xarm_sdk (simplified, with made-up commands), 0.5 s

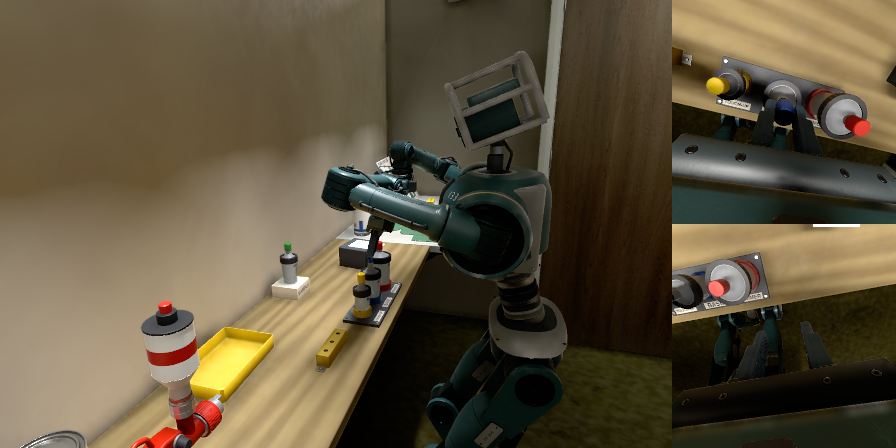R 301 -259 242, 0 0 -100, 0 -100 0, 40. L 362 -70 176, 27 0 -96, 0 -100 0, 21. Base. Camera 66 1090 606, 32 -91 -28, -95 -32 -5
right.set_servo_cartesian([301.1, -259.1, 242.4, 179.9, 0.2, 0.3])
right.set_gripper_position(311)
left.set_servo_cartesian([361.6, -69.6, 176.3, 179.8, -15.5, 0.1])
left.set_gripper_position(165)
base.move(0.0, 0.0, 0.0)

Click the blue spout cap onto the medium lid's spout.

right.set_servo_cartesian([301.1, -259.0, 242.4, 179.9, 0.2, 0.3])
left.set_servo_cartesian([362.6, -70.0, 160.3, 179.9, -15.0, 0.1])
left.set_gripper_position(75)
base.move(-0.1, 0.1, 0.0)
